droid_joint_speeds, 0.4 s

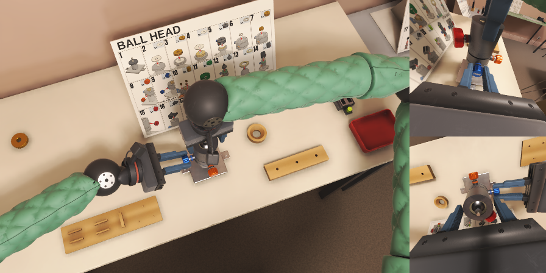R joints 97 30 -79 119 102 -99 -95, 588 17 156, 0 0 -100, -11 99 0, 70. L joints 97 64 -105 132 140 -20 122, 583 77 84, 8 -94 -34, -100 -8 0, 22. Torso joints 464. Camera 295 99 950, 36 -10 -93, -26 -97 0

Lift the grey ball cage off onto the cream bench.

[0.14, 0.02, -0.15, 0.00, 0.06, 0.12, 2.05, 0.37, 0.00, 0.00, 0.00, 0.00, 0.00, 0.00, 0.00, 0.84, -0.002]
